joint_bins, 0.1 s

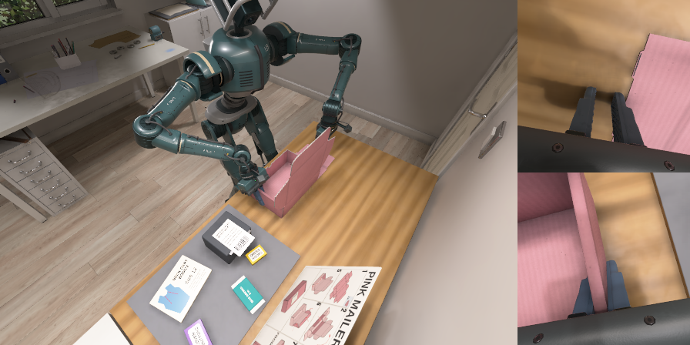R joints 84 70 -107 116 53 -52 56, 471 -307 844, 47 4 -88, 7 -100 0, 9. L joints 97 27 -119 99 91 -66 75, 448 117 833, 1 4 -100, 8 -100 -4, 20. Torso joints 374. Base. Camera 843 -676 1621, -47 45 -76, 70 72 -1

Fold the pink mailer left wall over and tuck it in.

128 128 128 128 128 128 128 0 128 127 128 128 128 128 129 47 128 128 128 128
